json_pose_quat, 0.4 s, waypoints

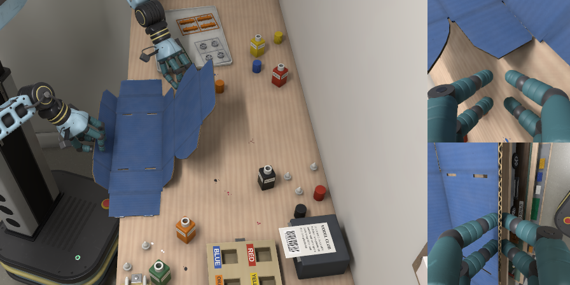R 305 -42 865, 51 21 -84, -77 -31 -55, 0, tips 19 -6 130, 19 7 130, -19 7 131, -19 -6 131. L 429 261 861, 56 -37 -74, -66 34 -67, 13, tips 19 15 131, 19 -14 131, -19 -14 131, -19 14 131. Base. Camera 869 -771 1903, -20 61 -77, 95 31 0
{"right": {"position": [0.305, -0.042, 0.865], "rotation": [0.238, -0.795, 0.535, -0.159], "gripper": 0.000, "thumb": [0.019, -0.006, 0.130], "index": [0.019, 0.007, 0.130], "middle": [-0.019, 0.007, 0.131], "ring": [-0.019, -0.006, 0.131]}, "left": {"position": [0.429, 0.261, 0.861], "rotation": [0.159, -0.473, 0.804, -0.324], "gripper": 0.013, "thumb": [0.019, 0.015, 0.131], "index": [0.019, -0.014, 0.131], "middle": [-0.019, -0.014, 0.131], "ring": [-0.019, 0.014, 0.131]}, "base": [0.000, 0.000, 0.000]}

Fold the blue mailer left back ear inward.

{"right": {"rotation": [0.239, -0.795, 0.535, -0.158], "thumb": [0.019, 0.016, 0.118], "index": [0.019, -0.024, 0.108], "middle": [-0.019, -0.029, 0.106], "ring": [-0.019, 0.027, 0.106]}, "left": {"position": [0.429, 0.248, 0.852], "rotation": [0.252, -0.404, 0.828, -0.295], "thumb": [0.019, 0.014, 0.131], "index": [0.019, -0.015, 0.131]}}
